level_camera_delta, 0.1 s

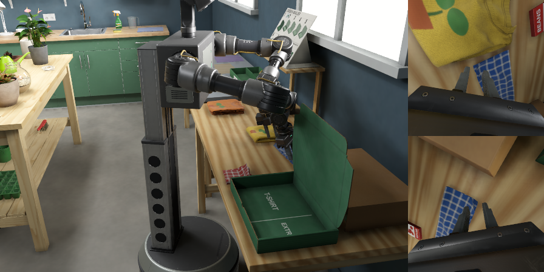R 374 780 1518, 33 94 5, -62 26 -74, 29. L 320 781 1742, 27 96 4, 92 -24 -31, 29. Base. Camera 1658, -1 41 91, 100 2 0

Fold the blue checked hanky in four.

R506488511495486503503 L504483517496493504503 B500500500
